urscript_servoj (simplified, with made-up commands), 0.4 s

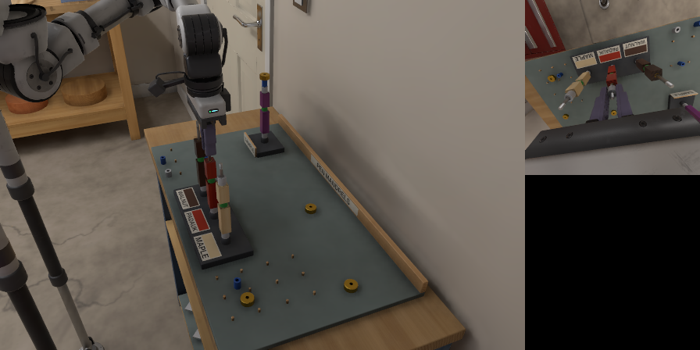R joints -37 105 81 130 73 87 86, 549 -179 210, 0 0 -100, -2 100 0, 14. Torso joints 664. Base. Camera 391 -927 685, 28 76 -58, 94 -34 0
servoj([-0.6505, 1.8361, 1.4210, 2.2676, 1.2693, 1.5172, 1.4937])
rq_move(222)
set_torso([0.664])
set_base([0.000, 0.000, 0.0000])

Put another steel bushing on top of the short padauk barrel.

servoj([-0.6464, 1.8188, 1.4628, 2.2820, 1.3129, 1.4929, 1.4845])
rq_move(181)
